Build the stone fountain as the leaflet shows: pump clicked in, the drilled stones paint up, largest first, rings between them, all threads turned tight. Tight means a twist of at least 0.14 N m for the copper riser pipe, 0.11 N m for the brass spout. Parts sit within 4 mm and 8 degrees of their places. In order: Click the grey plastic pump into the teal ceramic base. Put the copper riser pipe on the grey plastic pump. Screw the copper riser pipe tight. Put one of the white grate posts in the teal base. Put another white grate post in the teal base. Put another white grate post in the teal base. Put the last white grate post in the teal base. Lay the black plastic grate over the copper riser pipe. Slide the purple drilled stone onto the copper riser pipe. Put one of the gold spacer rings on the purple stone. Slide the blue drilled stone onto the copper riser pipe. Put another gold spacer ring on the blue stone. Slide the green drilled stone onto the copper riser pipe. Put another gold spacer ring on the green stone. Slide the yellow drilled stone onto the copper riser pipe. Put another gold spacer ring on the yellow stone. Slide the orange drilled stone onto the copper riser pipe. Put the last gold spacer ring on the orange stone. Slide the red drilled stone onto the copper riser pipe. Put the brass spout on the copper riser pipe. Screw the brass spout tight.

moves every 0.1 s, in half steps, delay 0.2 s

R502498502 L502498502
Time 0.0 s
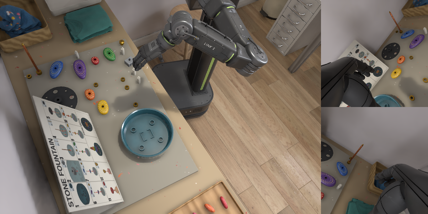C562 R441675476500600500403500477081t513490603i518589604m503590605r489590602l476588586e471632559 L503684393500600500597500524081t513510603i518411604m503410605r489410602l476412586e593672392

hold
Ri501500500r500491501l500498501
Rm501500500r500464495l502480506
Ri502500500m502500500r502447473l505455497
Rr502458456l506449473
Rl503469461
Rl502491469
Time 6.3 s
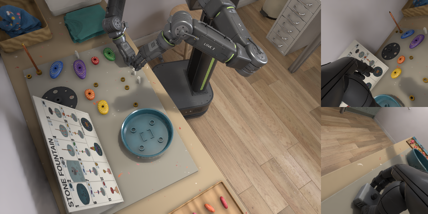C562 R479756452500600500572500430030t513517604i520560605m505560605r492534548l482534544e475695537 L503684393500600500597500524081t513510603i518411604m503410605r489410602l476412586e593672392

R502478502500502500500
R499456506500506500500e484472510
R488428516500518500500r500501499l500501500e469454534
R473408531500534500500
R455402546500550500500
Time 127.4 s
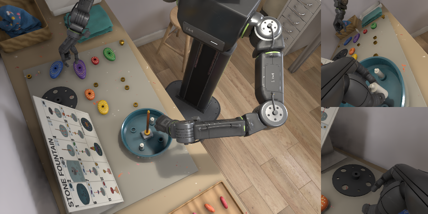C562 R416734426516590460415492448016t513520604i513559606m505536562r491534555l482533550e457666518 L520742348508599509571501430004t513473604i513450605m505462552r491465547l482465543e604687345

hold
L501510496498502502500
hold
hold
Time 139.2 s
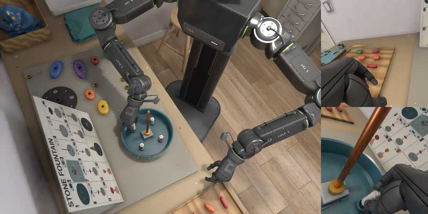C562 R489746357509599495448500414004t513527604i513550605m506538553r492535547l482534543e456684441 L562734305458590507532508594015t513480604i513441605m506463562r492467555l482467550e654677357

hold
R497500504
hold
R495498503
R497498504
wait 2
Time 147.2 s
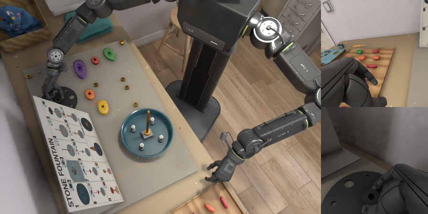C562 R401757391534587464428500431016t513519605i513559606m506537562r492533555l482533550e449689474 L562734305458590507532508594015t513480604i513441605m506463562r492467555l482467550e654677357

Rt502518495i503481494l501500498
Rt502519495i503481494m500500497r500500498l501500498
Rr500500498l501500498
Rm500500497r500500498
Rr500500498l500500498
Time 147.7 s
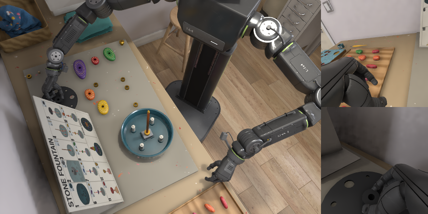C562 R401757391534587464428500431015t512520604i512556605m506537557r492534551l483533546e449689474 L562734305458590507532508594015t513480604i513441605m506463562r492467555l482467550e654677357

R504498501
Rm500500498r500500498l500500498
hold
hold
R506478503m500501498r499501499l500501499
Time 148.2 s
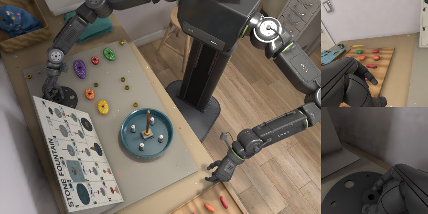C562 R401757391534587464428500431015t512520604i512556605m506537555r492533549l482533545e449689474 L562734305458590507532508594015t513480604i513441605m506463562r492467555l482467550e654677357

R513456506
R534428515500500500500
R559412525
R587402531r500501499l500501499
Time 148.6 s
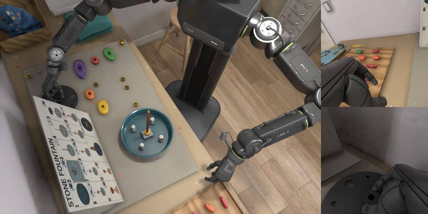C562 R403752392534587464427500431015t513519604i512556605m506538553r491534548l482534544e447685478 L562734305458590507532508594015t513480604i513441605m506463562r492467555l482467550e654677357

R607400531500498498500
R620402523
R628406512500496498500
R632406493
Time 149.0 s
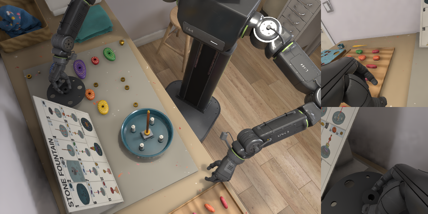C562 R420735396534587464428500431015t513519604i512556605m506538553r491535547l482535543e447673493 L562734305458590507532508594015t513480604i513441605m506463562r492467555l482467550e654677357

R637406477
R637404459
R637404447
R634404436498498500500
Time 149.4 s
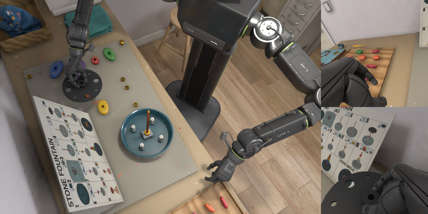C562 R438722393535587465428500430015t513519604i512556605m506538553r491535547l482535543e448669499 L562734305458590507532508594015t513480604i513441605m506463562r492467555l482467550e654677357

R631406430e482482425
R628408425e483478407
R626408423500500500500e485474391
R628410421500502498500e494468372
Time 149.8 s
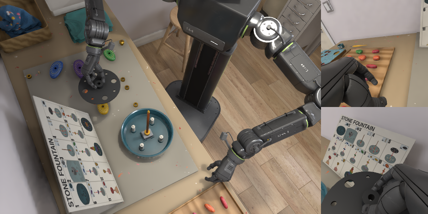C562 R462706381535587465429500430015t513519604i512556605m506538553r491535547l482535543e446666489 L562734305458590507532508594015t513480604i513441605m506463562r492467555l482467550e654677357

R629414419e501464365
R631426418e512462356
R631438416498502500500e525464350
R633460416e540470346
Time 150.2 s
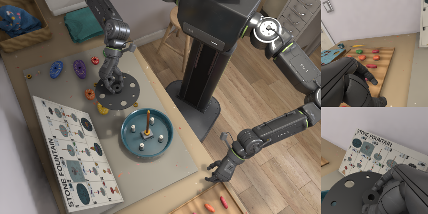C562 R479694369535587465428501431015t513519604i512556605m506538553r491535547l482535543e445661468 L562734305458590507532508594015t513480604i513441605m506463562r492467555l482467550e654677357

R629482419498502500500e551460356
R602506434e549468386
R571522454e538486421
R540522477
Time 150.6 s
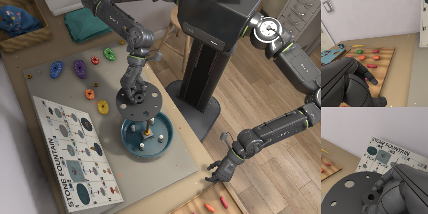C562 R499690355535587464427501431015t513519604i512556605m506538553r491535547l482535543e452655446 L562734305458590507532508594015t513480604i513441605m506463562r492467555l482467550e654677357

hold
hold
hold
Rt501520494r500501499
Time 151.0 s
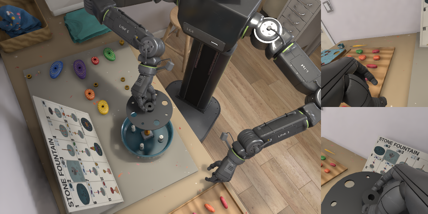C562 R504693352535586464427500431015t513519604i512556605m506538553r491535547l482535543e454655440 L562734305458590507532508594015t513480604i513441605m506463562r492467555l482467550e654677357

hold
hold
R497498504500502500500t501518495
R497500504500500502500
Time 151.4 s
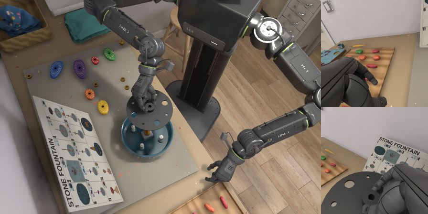C562 R504693352535586464427500431015t512520604i512556606m506538553r492536547l482535543e454655440 L562734305458590507532508594015t513480604i513441605m506463562r492467555l482467550e654677357

R494506501
R494512501500498502500
R494518501500498502500
R496524501
R498530502
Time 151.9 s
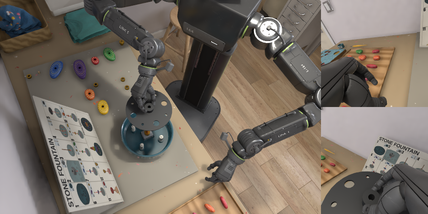C562 R504694352534587464427500431015t512520604i512556606m506538553r492536547l482535543e454656440 L562734305458590507532508594015t513480604i513441605m506463562r492467555l482467550e654677357

R499544504
R499562504
R499584504e501544494
R499602504e503554492 Le496502497
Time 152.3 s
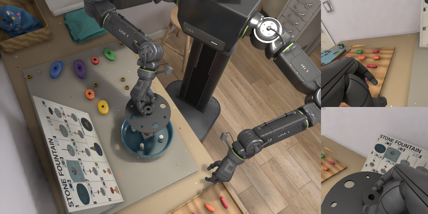C562 R503700352534587464428499431015t512520604i512556606m506538553r492536547l482535543e454660440 L562734305458590507532508594015t513480604i513441605m506463562r492467555l482467550e654677357

R499614504e505562493
R499618504t502519495e507566493
R499618504
R499616504
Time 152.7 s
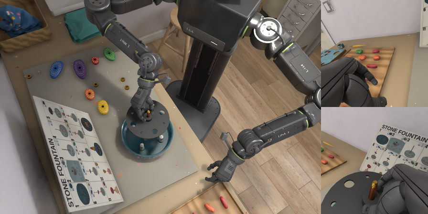C562 R503716352534587464428499431015t512520604i512556606m506538553r492536547l482535543e454669439 L562734305458590507532508594015t513480604i513441605m506463562r492467555l482467550e654677357

R499604504
R499582504e513550496
R499556504e508530497
R499530504
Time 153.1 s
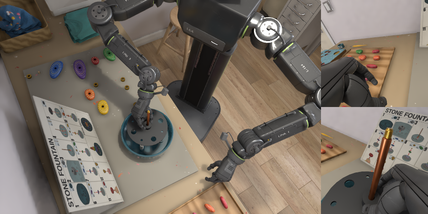C562 R503734352534587464428500431015t512520604i512556606m506538553r492536547l482535543e456680438 L562734305458590507532508594015t513480604i513441605m506463562r492467555l482467550e654677357

hold
hold
hold
hold
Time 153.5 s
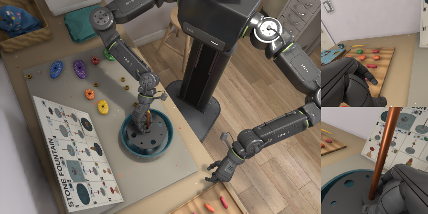C562 R503740352534587464428499431015t512520604i512556606m506538553r492536547l482535543e457681438 L562734305458590507532508594015t513480604i513441605m506463562r492467555l482467550e654677357

hold
hold
R497498504
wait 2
R497502504
R499506504502500500500
R499508504
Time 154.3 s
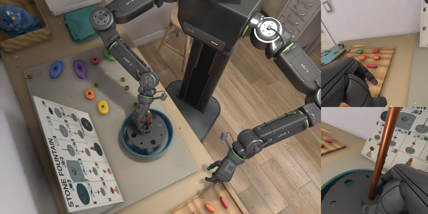C562 R503740352534587464428499431015t512520604i512556606m506538553r492536547l482535543e457681438 L563734305458590507532508594015t513480604i513441605m506463562r492467555l482467550e654677357

R499510504
R499510504
R499512504
R499512504
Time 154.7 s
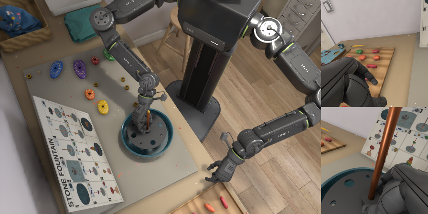C562 R503742352534587465428500431015t513520604i512556606m506538553r492536547l482535543e457682438 L562734305458590507532508594015t513480604i513441605m506463562r492467555l482467550e654677357

R499510504
R497508504
hold
hold
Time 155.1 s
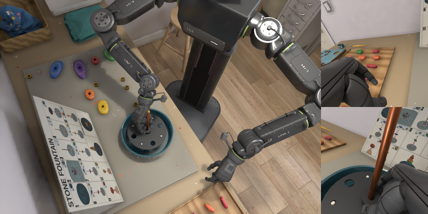C562 R503744352534587465428500431015t513519604i512556606m506538553r492536547l482535543e457683438 L562734305458590507532508594015t513480604i513441605m506463562r492467555l482467550e654677357

hold
Rt500515496i502486496
Rt500505499i501495499
Rt500499500i500501500
Rt500499500i500501500
R500498502t500499500i500502500
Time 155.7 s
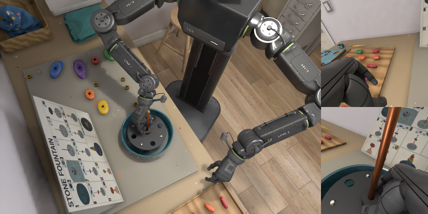C562 R503744352534587465428500431018t513517605i512558606m506538553r492536547l482535543e457684438 L562734305458590507532508594015t513480604i513441605m506463562r492467555l482467550e654677357

Rt500498500i500502500
Rt500495500i500507500m500500501r500499501l500500501
Rt500492500i500509500m500499505r500497503l501498502
Rt499495500m500498506r500499505l500498504
Rt499499500m500499506r500499503l500499503
Rt500501500i500501500m499500504r500500502
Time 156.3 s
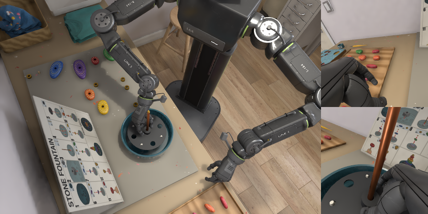C562 R503744352534587465428500431029t513511605i512567606m506537557r492534550l482533545e457684438 L562734305458590507532508594015t513480604i513441605m506463562r492467555l482467550e654677357

Rm499500503r500501503l500500501
R499498506m500500502r500501503l500500501
R490486515l501500501
R475474531500502500500t500497500i500502500r500500502l501500501
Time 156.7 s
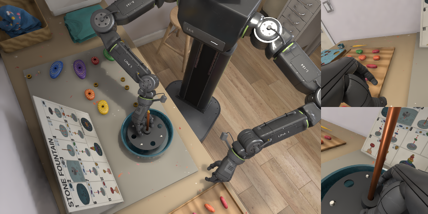C562 R503744352534587465428500431028t513511605i512568606m505536562r492534553l482533547e457684438 L562734305458590507532508594015t513480604i513441605m506463562r492467555l482467550e654677357

R454466556502508500500t500492500i500508500l500500501e464470553
R432466583504512501500t500487500i500513500l500500501e454464580
R414474607504518501500t500487500i500512500r500499501l500500501e450468608
R402486621504522499500l500500501e453478633
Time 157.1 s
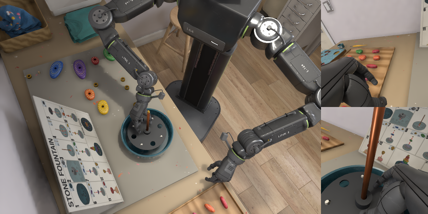C562 R499740357533588464426500432036t513507605i512573606m505536562r492534555l482533548e453680445 L562734305458590507532508594015t513480604i513441605m506463562r492467555l482467550e654677357

R393496628502524498500l500500501e463484646
R388502632500524500500e474484656
R384506631498524500500e488482658
R385508629498524500500e499480662
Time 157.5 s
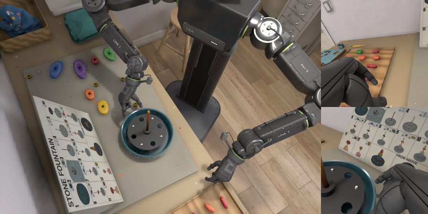C562 R483738375529588462419501441051t513495605i512583606m506536562r492533556l482533549e446677468 L562734305458590507532508594015t513480604i513441605m506463562r492467555l482467550e654677357

R383512627496522499500e514480660
R383514627496520499500e525474653
R383518629496520499500
R385518627496518499500
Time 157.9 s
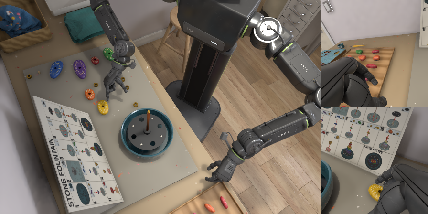C562 R462740398524587457412501453052t513495605i512582606m506536562r492533556l482533550e447674493 L562734305458590507532508594015t513480604i513441605m506463562r492467555l482467550e654677357

R387522627496518499500
R387524627496516499500
R385524627498516500500
R385522625498514500500
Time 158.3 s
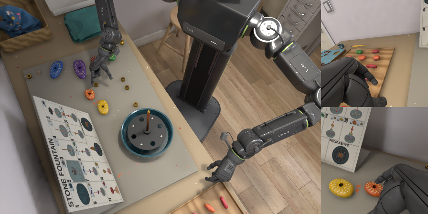C562 R446743415520586453408500461052t513495605i512582606m506536562r492533556l482533550e454669513 L562734305458590507532508594015t513480604i513441605m506463562r492467555l482467550e654677357

R388518619500514500500
R394516608502512500500
R414516581504510503500
R438518552506508503500
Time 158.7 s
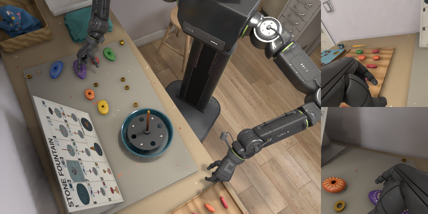C562 R427746434517585451405500468052t513495605i512582606m506536562r492533556l482533550e460666523 L562734305458590507532508594015t513480604i513441605m506463562r492467555l482467550e654677357

R466514527
hold
hold
hold
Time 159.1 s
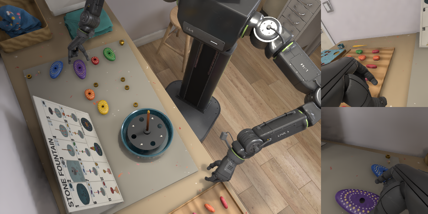C562 R417749443514586452404500472052t513495605i512582606m506536562r492533556l482533550e460665523 L562734305458590507532508594015t513480604i513441605m506463562r492467555l482467550e654677357

hold
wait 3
R502500498
hold
hold
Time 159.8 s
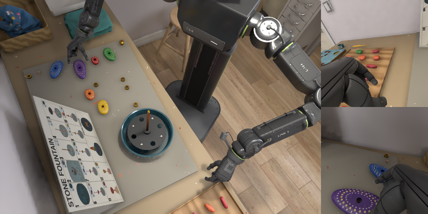C562 R417749443514587452404500472052t513495605i512582606m506536562r492533556l482533550e460666523 L562734305458590507532508594015t513480604i513441605m506463562r492467555l482467550e654677357

hold
R505508495
R508518489
R508530483
R509536479t500502500
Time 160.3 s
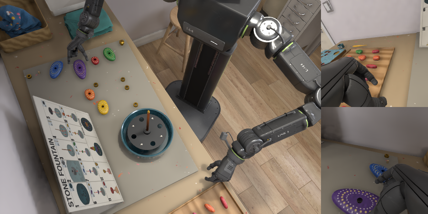C562 R417750442514587452404500472052t513495605i512582606m506536562r492533556l482533550e460666522 L562734305458590507532508594015t513480604i513441605m506463562r492467555l482467550e654677357

R509536479t500504500i500498500
R509532481
R506522489t500504499i500498499
Rt500503500i500498500
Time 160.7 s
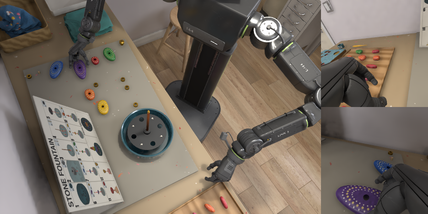C562 R418756439514587452404500472048t513498605i512581606m506536562r492533556l482533550e457669517 L562734305458590507532508594015t513480604i513441605m506463562r492467555l482467550e654677357

Rt500504500i500497500
Rt500505500i500496500
hold
Rt500504500i500497500
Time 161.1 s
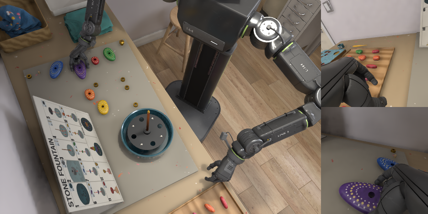C562 R419758438514587452404500472039t513505605i512576606m506536562r492533556l482533550e456669516 L562734305458590507532508594015t513480604i513441605m506463562r492467555l482467550e654677357

Rt500504500i500497500
Ri500496500
Rt500503500i500501500
Rt500505500i500494500r500500499
Rt501514499i501486500m500500498r500500497l501500498
Rt501520497i502478498m500500497
Rr500500497
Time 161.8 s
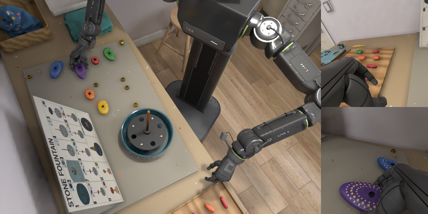C562 R419758438514587452404500472033t513509605i513573606m506536561r492533554l482533549e456669516 L562734305458590507532508594015t513480604i513441605m506463562r492467555l482467550e654677357

Rt501521497i502478497m500500497l500500498
Rr500500498
Rm500500497r500500498l500500498
R502496500r500500498l501501498
R504482499
R511464495500498500500t501522496m500500498r500500498l500501498
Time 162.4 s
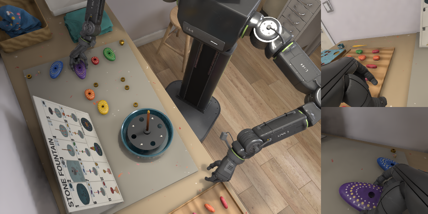C562 R419758438514587452404500472032t513509605i513572606m506536557r492533551l482533546e456669516 L562734305458590507532508594015t513480604i513441605m506463562r492467555l482467550e654677357

R535438483498490502500
R563418467498480502500
R591406446498466500500t503521496i501479497m500501498r500501499l500501499e522482531
R607402432500456500500e513488520
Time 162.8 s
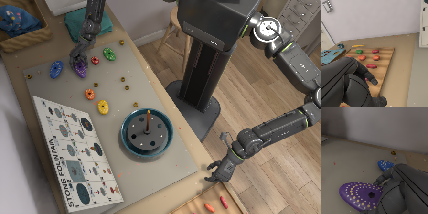C562 R423750435515587452405500468032t512510605i513572606m506536554r492533549l482534544e458667520 L562734305458590507532508594015t513480604i513441605m506463562r492467555l482467550e654677357

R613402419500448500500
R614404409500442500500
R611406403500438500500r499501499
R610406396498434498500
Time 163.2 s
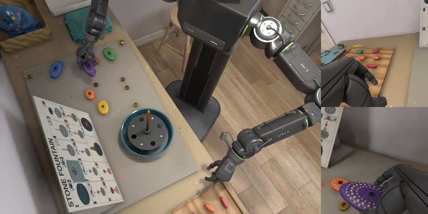C562 R437737425525587457414499449033t513509604i512572605m506537553r492534548l482535543e459666522 L562734305458590507532508594015t513480604i513441605m506463562r492467555l482467550e654677357

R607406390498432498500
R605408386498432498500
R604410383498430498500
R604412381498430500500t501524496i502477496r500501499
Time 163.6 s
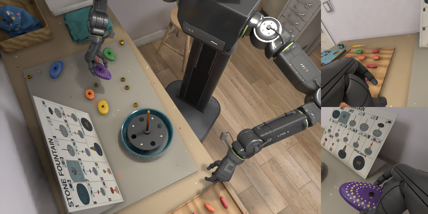C562 R454723409538587469436500423032t513510604i512572605m506537553r491535547l482535543e454667512 L562734305458590507532508594015t513480604i513441605m506463562r492467555l482467550e654677357

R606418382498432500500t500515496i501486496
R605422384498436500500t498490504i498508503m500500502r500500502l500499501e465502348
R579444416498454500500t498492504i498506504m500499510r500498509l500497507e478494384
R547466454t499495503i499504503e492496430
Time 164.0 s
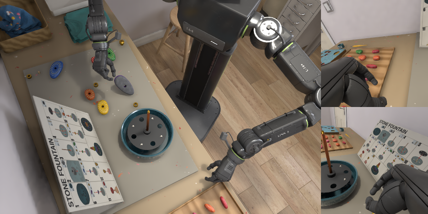C562 R473708388548587487473500404000t514533601i514548602m506537553r491536547l482535543e446669491 L562734305458590507532508594015t513480604i513441605m506463562r492467555l482467550e654677357

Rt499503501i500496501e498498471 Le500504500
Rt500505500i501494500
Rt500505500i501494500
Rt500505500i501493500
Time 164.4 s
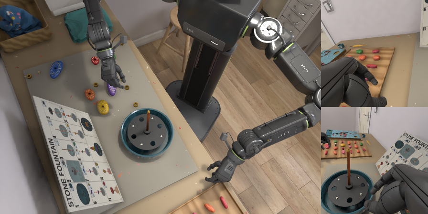C562 R479704382549587492485500401003t512528604i513551606m506536563r491534556l482532550e445668483 L562734305458590507532508594015t513480604i513441605m506463562r492467555l482467550e654677357

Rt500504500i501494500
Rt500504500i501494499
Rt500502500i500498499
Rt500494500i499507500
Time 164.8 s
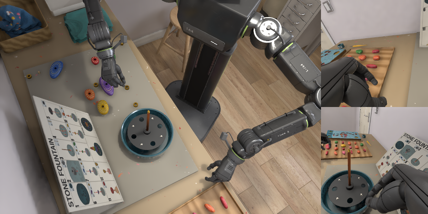C562 R479704382549587492485500401000t513533604i514545606m506536563r491534556l482532550e445669483 L562734305458590507532508594015t513480604i513441605m506463562r492467555l482467550e654677357

Rt500488500i498516501
Rt500484500i499519500
Rt500482500i499521499
Rt500482500i500519498
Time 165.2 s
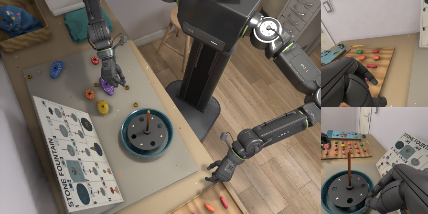C562 R479704382549587492484499401006t513526605i513551607m506536563r491534556l482532550e445668483 L562734305458590507532508594015t513480604i513441605m506463562r492467555l482467550e654677357

Rt500482500i500519499
Rt500484499i500515499
hold
hold
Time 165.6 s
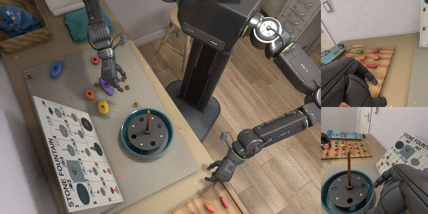C562 R479704382549587492484500401040t513504605i513576606m506536563r491534556l482532550e445669483 L562734305458590507532508594015t513480604i513441605m506463562r492467555l482467550e654677357

Rt500498500
Ri500501500
hold
hold
hold
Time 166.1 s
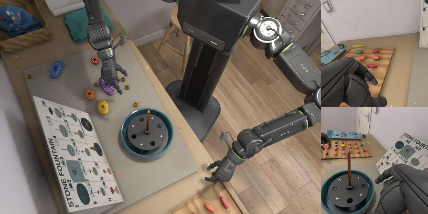C562 R479704383549587492484499401051t513496604i512583605m506536563r491534556l482532550e445669483 L562734305458590507532508594015t513480604i513441605m506463562r492467555l482467550e654677357

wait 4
R501498504
hold
hold
hold
R492514515500504500500
R483530532500512500500
R468548556500532500500
R454562578502550500500
R446572595502564500500
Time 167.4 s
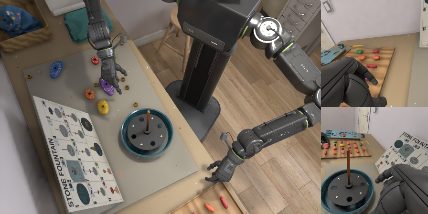C562 R476708386549587489478499402051t513496604i512583605m506536563r491534556l482532550e446669488 L562734305458590507532507594015t513480604i513441605m506463562r492467555l482467550e654677357

R441578603502570502500
R441584605502572502500
R441586605502570502500
R441588605500568500500
